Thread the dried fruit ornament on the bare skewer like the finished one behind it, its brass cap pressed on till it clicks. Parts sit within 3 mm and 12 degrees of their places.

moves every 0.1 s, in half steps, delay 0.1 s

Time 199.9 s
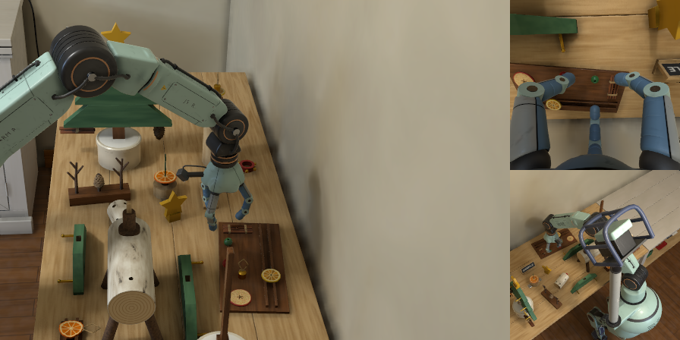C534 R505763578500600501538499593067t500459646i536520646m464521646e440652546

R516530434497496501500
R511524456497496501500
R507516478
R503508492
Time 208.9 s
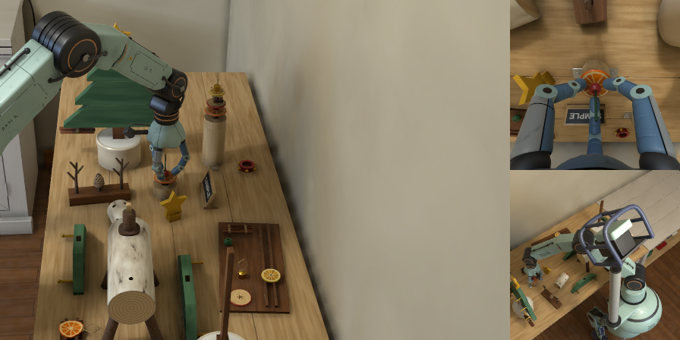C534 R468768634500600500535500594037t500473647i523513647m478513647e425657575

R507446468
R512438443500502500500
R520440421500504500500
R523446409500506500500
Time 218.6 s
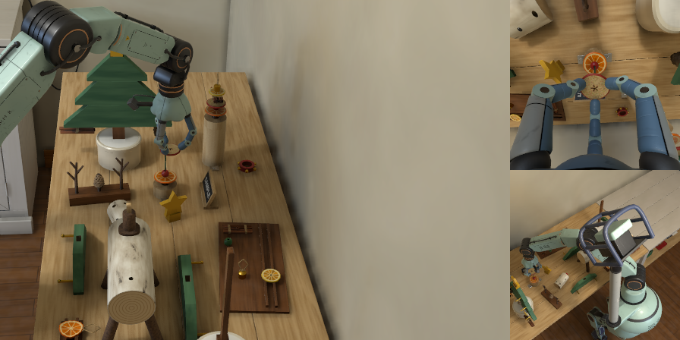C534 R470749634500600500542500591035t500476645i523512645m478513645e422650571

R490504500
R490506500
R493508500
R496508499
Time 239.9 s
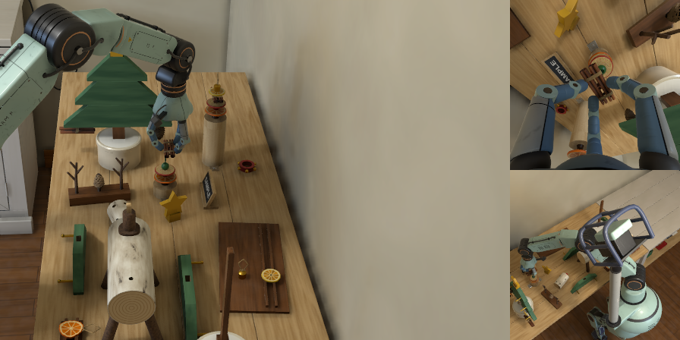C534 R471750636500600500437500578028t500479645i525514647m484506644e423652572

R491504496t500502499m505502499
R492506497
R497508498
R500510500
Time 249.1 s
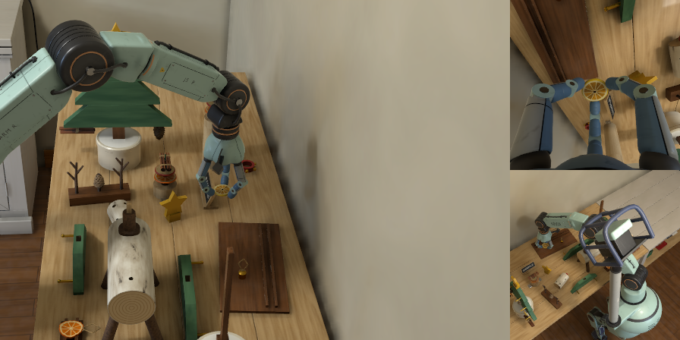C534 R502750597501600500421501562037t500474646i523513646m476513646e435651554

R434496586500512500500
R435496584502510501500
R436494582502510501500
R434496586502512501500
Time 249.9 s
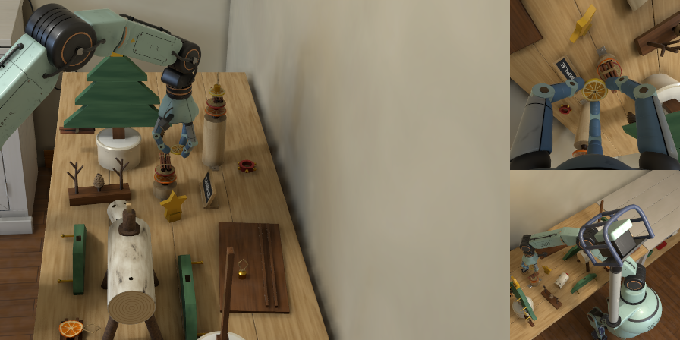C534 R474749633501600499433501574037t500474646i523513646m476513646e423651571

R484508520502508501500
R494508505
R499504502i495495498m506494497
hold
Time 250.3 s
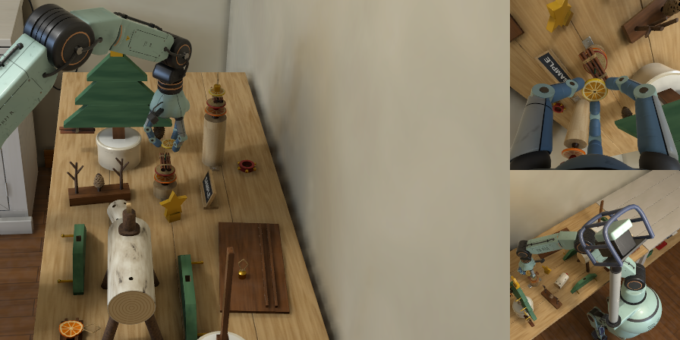C534 R469750639500600500438500578037t500474646i523513646m476513646e422653574

hold
R501500498
hold
hold
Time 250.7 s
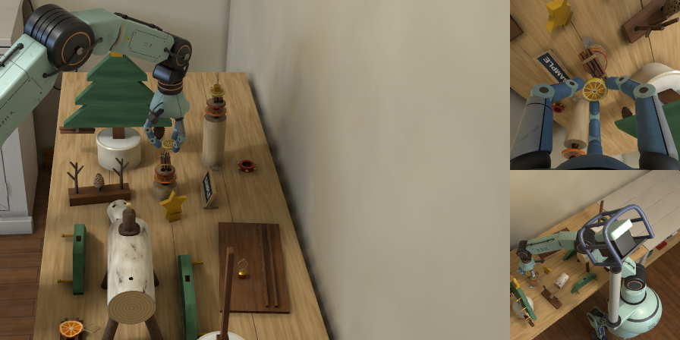C534 R470750639500600500437500578037t500473646i523513646m476512646e422653574

hold
R498502499
R497504493
R497504491i495495498m506496498
R497502491
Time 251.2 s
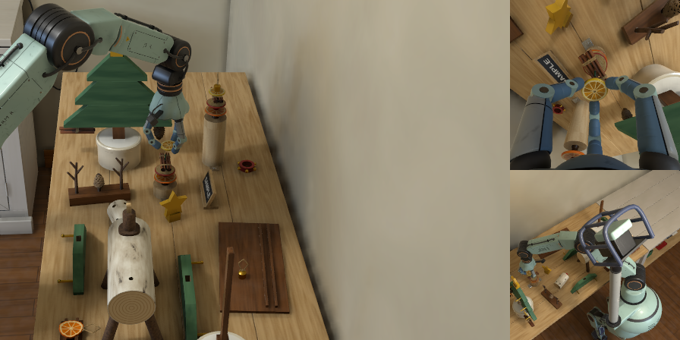C534 R469751638500600500437500578037t500473646i523513646m476512646e422652573

R496504492
R497504491
R497504491
R497504491
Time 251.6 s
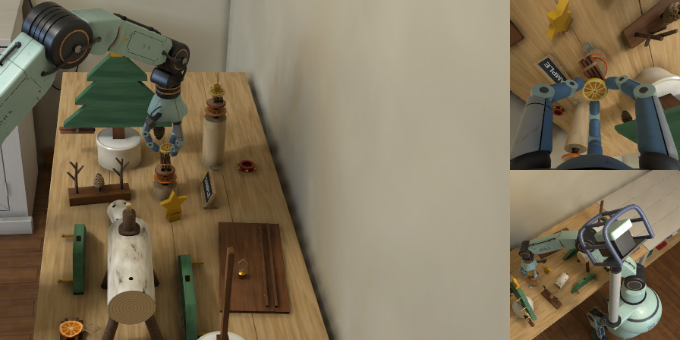C534 R468752636500600500437500578037t500473646i523513646m477513646e422651572

R496504492
R496506492
R497508493
R499510497
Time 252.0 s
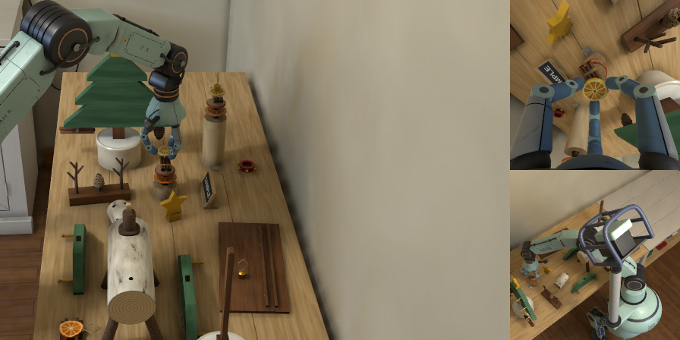C534 R468753634500600500437500578037t500473646i523513646m477513646e421650571

R500510500
R500510500
R500510500
R500512500
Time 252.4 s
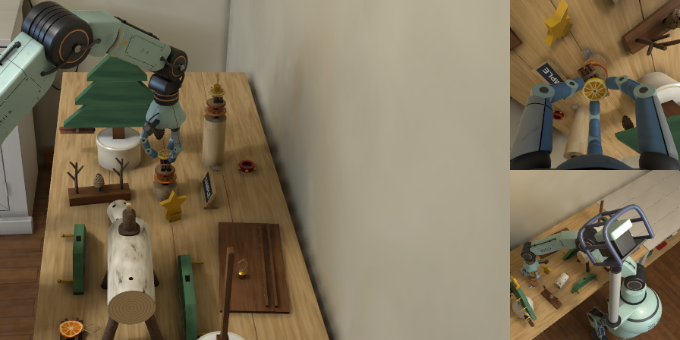C534 R468755634500600500437500578037t500473646i523513646m477513646e422651572

R500508500
R500504500
hold
hold
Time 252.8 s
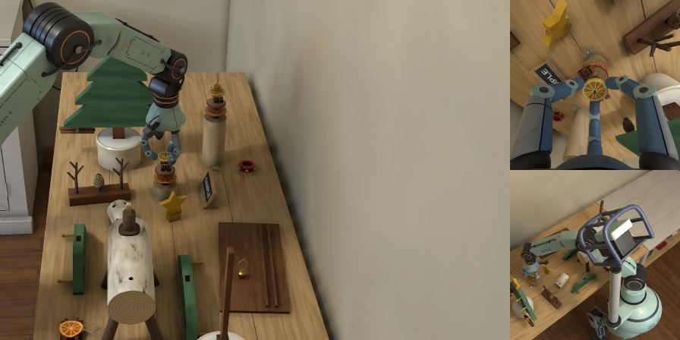C534 R468756634500600500437500578037t500473646i523513646m477513646e422651572

hold
hold
hold
Rt500504499i498497499m503498499
R500502500t500501500i499500500m500500501
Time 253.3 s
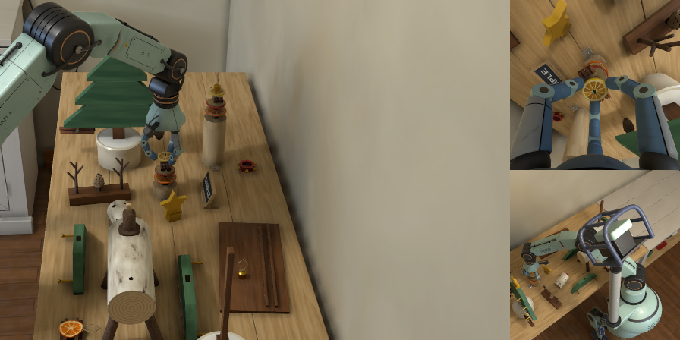C534 R468756634500600500437500578037t500473646i523513646m477513646e422651572

Rt500498500i502501500m498501500
Rt500496500i503502500m496502500
R500496500t500493500i506503500m494503500
R501492498m495503500
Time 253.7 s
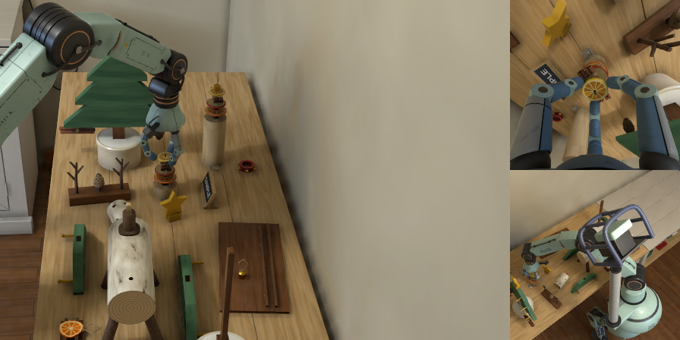C534 R468757634500600500437500578042t500471647i525514646m475514646e422652572

R507484490i503502500m497502500
R515478479t500499500
R529478454500498500500
R542486432498496499500
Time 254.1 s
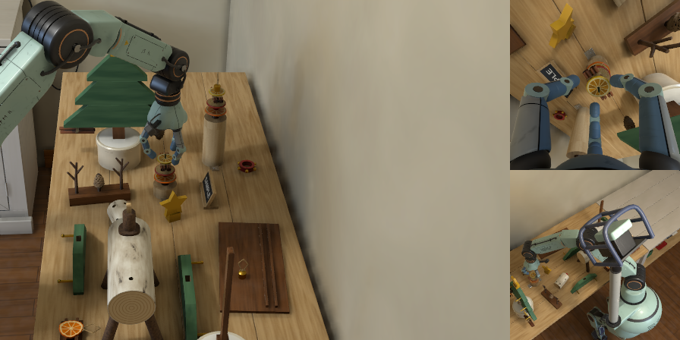C534 R470753631500600500437500578052t500465647i530517646m470517646e423649569

R554488418498494499500
R557492410500492500500
R557496410500492500500
R559500410498492499500
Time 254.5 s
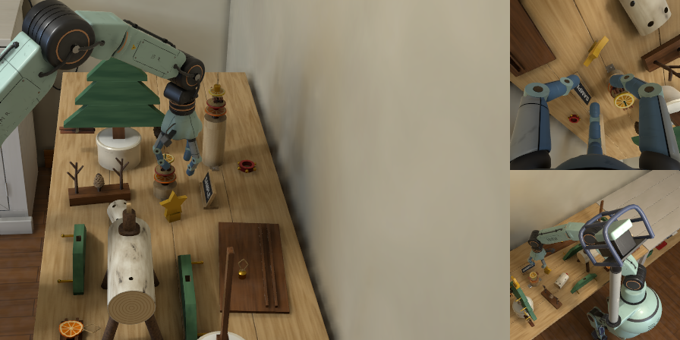C534 R480751615500600500434500575053t500465647i530517646m470517646e425646561

R559502410498492499500
R557508410499492502500
R558512409500490500500
R557516413498490499500
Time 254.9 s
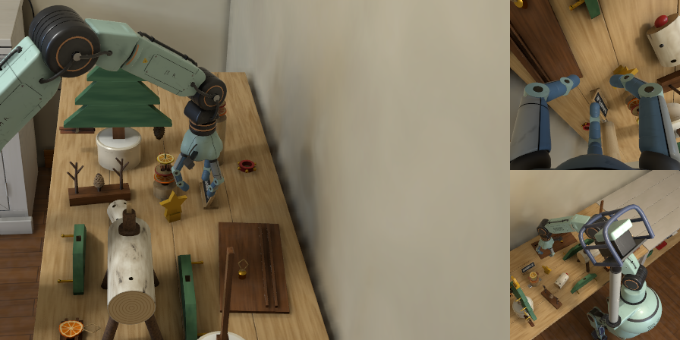C534 R494752593500600500429500570053t500465647i530517646m470517646e431645551

R557522413498492499500
R556526415498492499500
R557528413498490499500
R554530414498490499500
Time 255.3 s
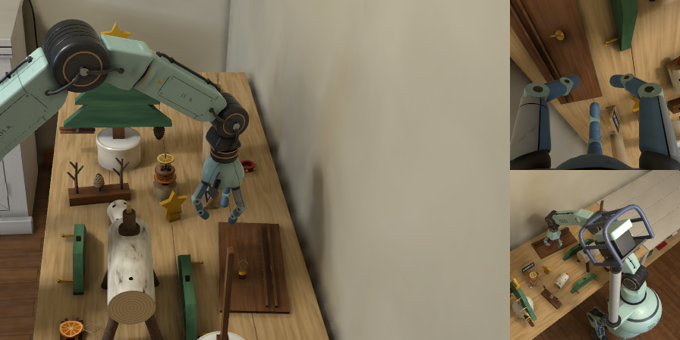C534 R505756576500600500425500566053t500465647i530517646m470517646e436648545

R549528425500492500500
R540524438500492500500
R527522458498492499500
R514516480499494497500
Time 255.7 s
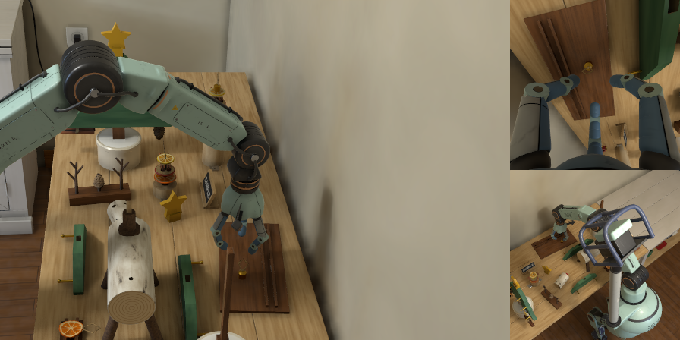C534 R516762560499600500420499560053t500465647i530517646m470517646e444655539

R505510493
R501504498
R500502500
hold
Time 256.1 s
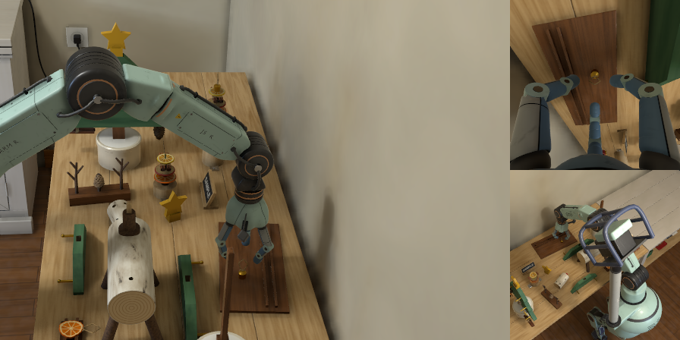C534 R518764557501600500419500558053t500465647i530517646m470517646e445656538

hold
hold
R499512502500504500500t500512500i490495500m510495500
R499526502500510500500
R501540503499514502500t500506500i496498500m505498500
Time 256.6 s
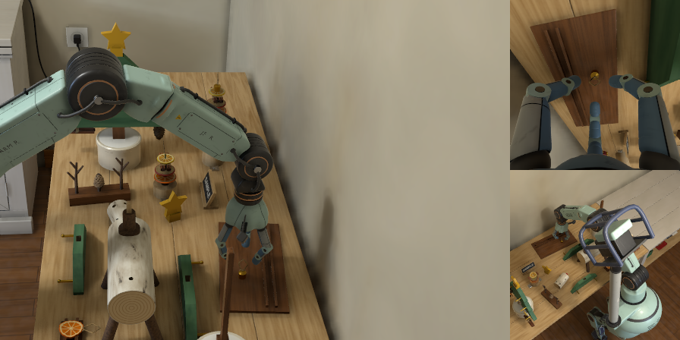C534 R517767557501600500421501561038t500474647i524514647m476514647e446658538

R502550501500516500500t500504498i494497498m506497498
R502550501500514500500t500502500i497498500m503498500
R500542500500508500500t500504499i496497499m504497499
R502530501500504500500t500506499i494496498m506496498
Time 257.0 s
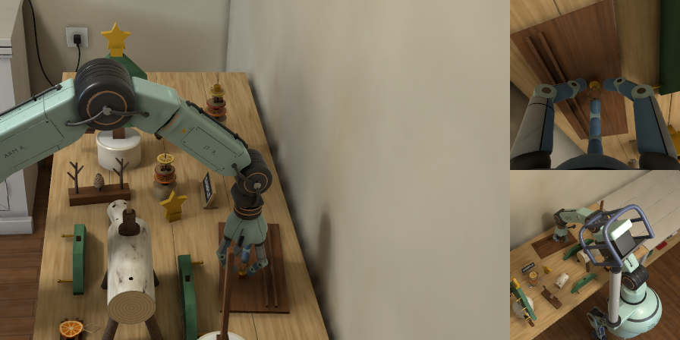C534 R518776557500600499427500568029t500477646i519511646m481512646e448662539

R500518500t500499500i501500500m499500500
R500508500t500502499i498499499m502499499
Rt500498501i502502502m497502502
Rt500499501
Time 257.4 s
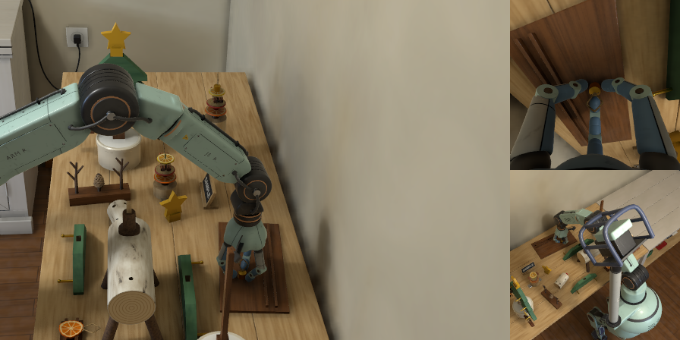C534 R518780557500600499427500569027t500479646i518511646m481511646e450665540

hold
Rt500504500i497498500m503498500
R500502500t500505500i496497500m504498500
Rt500505500i496497500m504497500
Rt500505500i496497500m504498500
Rt500505500i496497500m504498500
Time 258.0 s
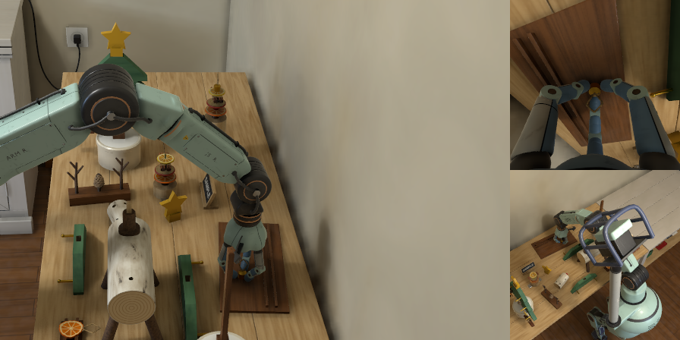C534 R518780557500600499427500569020t500483647i515509647m484509647e450665540

Rt500505500i495497500m505498500
Rt500502499i497498498m503498498
Rt500506496i490495494m509494494
Rt500511493i485491490m515491490
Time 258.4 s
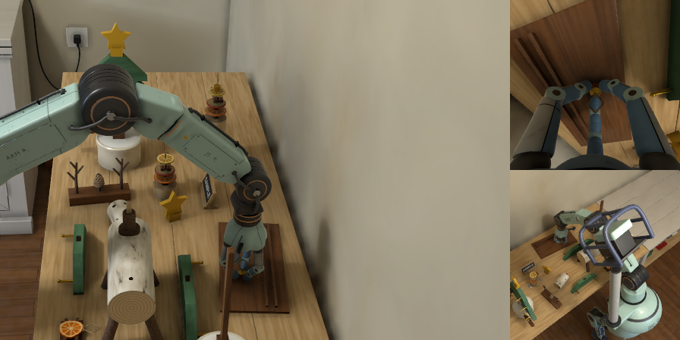C534 R518780557500600500427500569015t500486647i513508648m486508647e450665540

Rt500513493i484491490m516491490
R500498500t500512494m515492491
R499494502
R495482507
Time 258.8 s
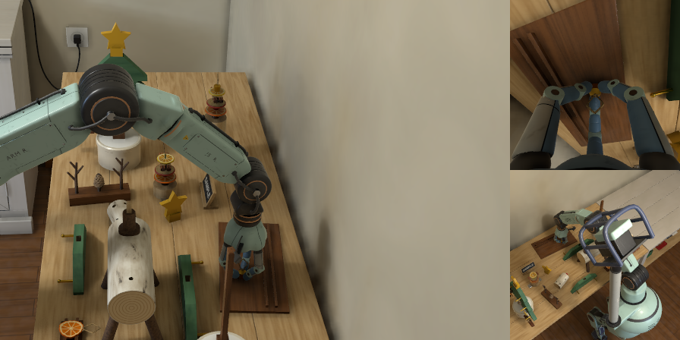C534 R518780557500600499427500569012t500486646i512507646m487507646e450665540

R493472514
R480462532500506500500
R467456552500514500500
R458452565500522500500
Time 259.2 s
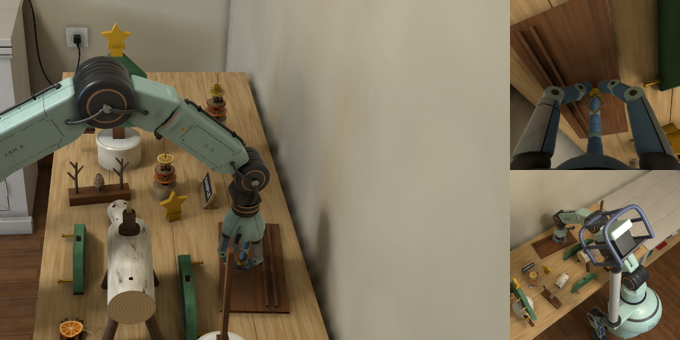C534 R514773562500600499430500571012t500486646i512507646m487507646e445659542

R453454572502528501500
R452456577502530501500
R451456578500532500500
R451458578500534500500
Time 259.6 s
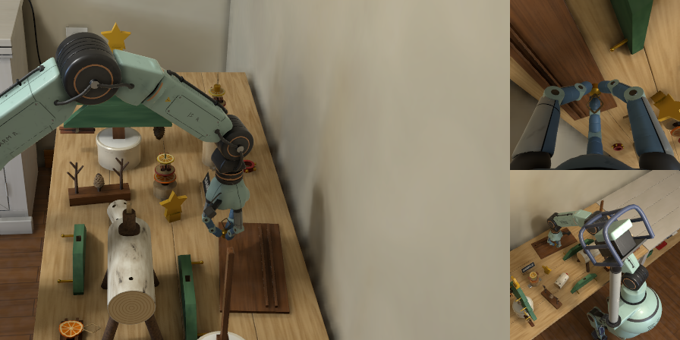C534 R505763578501600500446501584012t500486646i512507646m487507646e437651548

R451462578501534503500
R450466580501536503500
R449468581502536501500
R448472583502536501500
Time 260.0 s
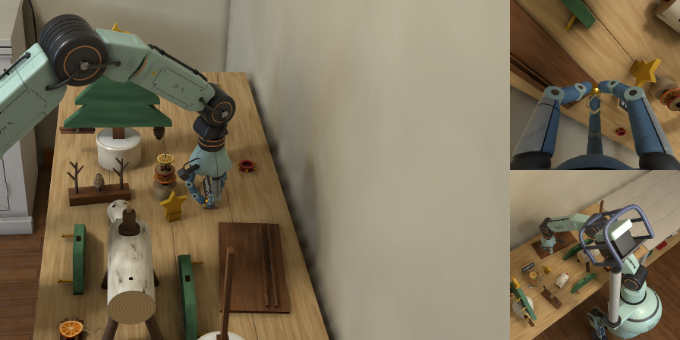C534 R494755596500600499470501595012t500486646i512507646m487507646e431647555

R449476581502536501500
R448480583502536501500
R447482585500536500500
R447486585500534500500
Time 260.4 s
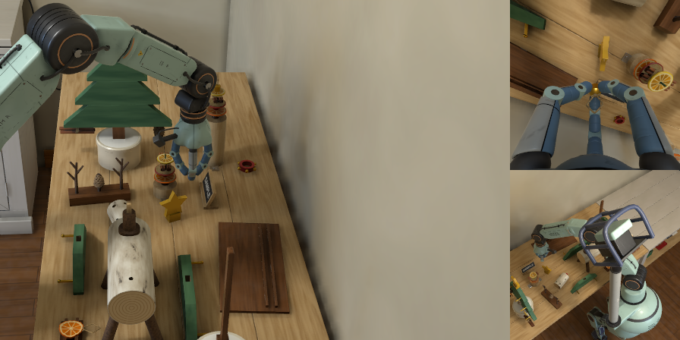C534 R484750611500600500493500600012t500486646i512507646m487507646e427646560

R451488583502534501500
R456492572502532501500
R463496557502532501500
R477502537502530501500
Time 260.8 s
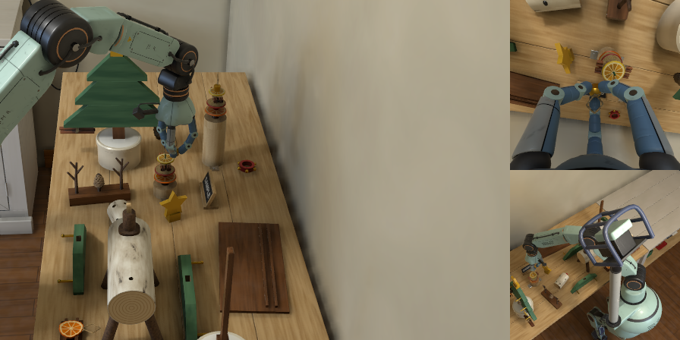C534 R472747630500600499521500598012t500486646i512507646m487507646e422649569

R489506519502526501500
R495506507500516500500
R499504502500506500500
R500502500
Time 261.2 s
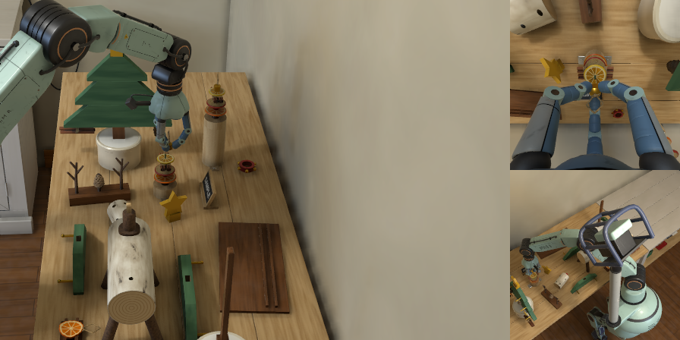C534 R469748634500600500536500593012t500486646i512507646m487507646e421650571

hold
hold
hold
R497504498
R494506498
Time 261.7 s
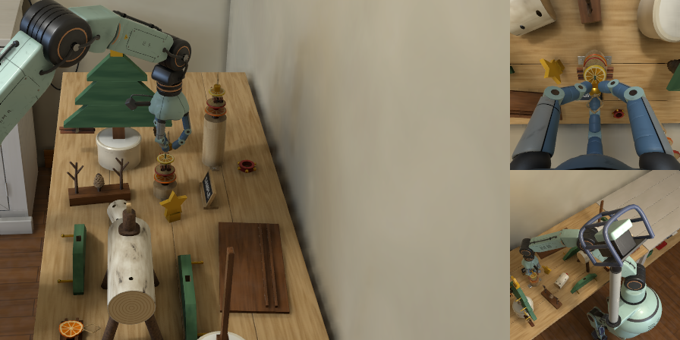C534 R469749634500600500537500593012t500486646i512507646m487507646e421650571

R493508500
R493508500
R494510498
R497510498
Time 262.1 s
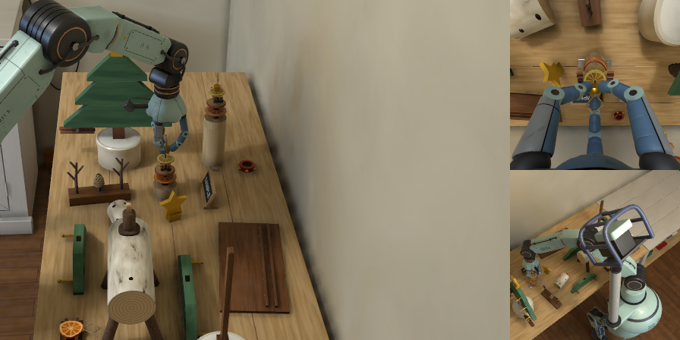C534 R468751634500600500537500593012t500486646i512507646m487507646e421649571

R498510499
R500510500
R500512500
R500512500
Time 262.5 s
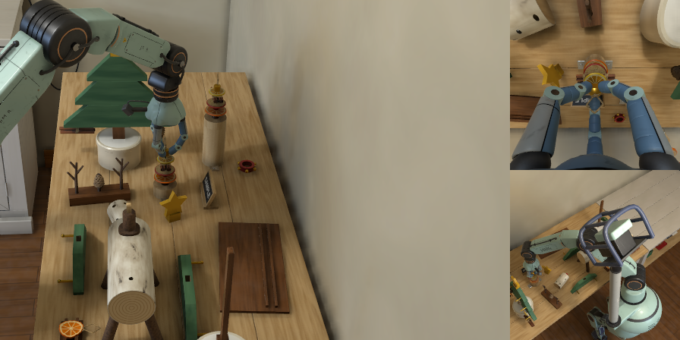C534 R467753634500600500537500593012t500486646i512507646m487507646e421650571

R500512500
R500510500
hold
R500500500
Ri485491491m515493492
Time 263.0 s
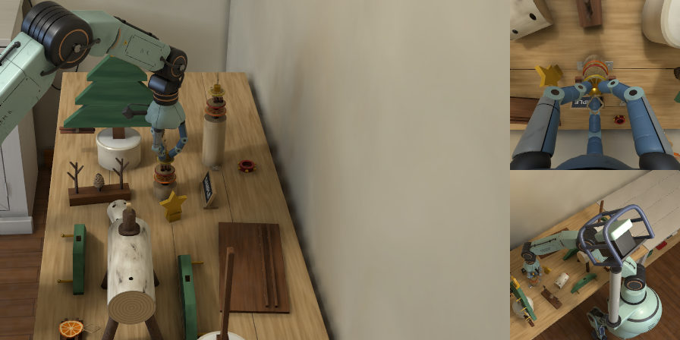C534 R467754634500600500537500593012t500486646i512507646m487507646e422651572

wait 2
R500500500
hold
Rt500507497i491495496m508496496
R500498500t500501500i499499500m501500500
Rt500498500i502501500m498501500
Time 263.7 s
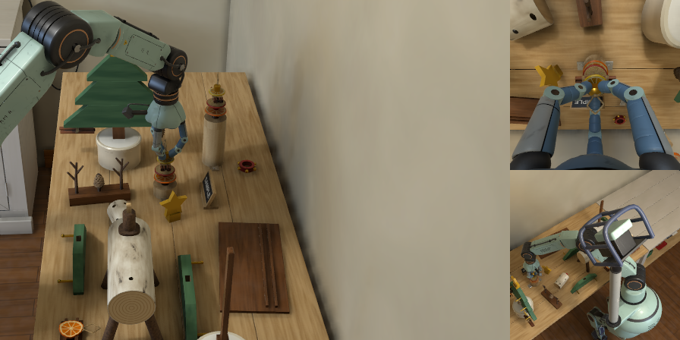C534 R467754634500600500537500593013t500486646i513507646m487507646e422651572

Rt500496500i503502500m497502500
Rt500496499i503502499m497502499
R500496500m498501500
R500492500t500498500i502501500
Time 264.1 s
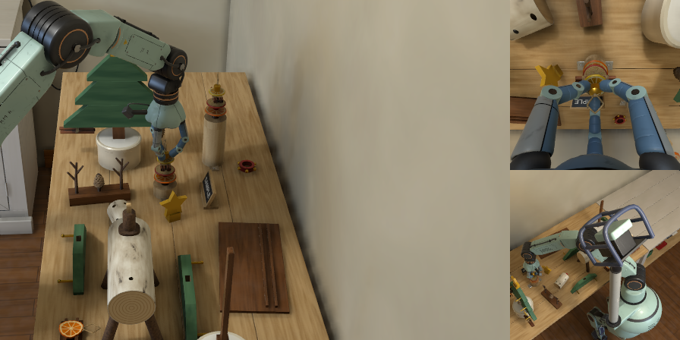C534 R467754634500600500537500593019t500482646i515508646m484509646e422651572

R497484501t500498501i502501501m499501501
R497484501m499501501
hold
R500498500t500499500i501501500
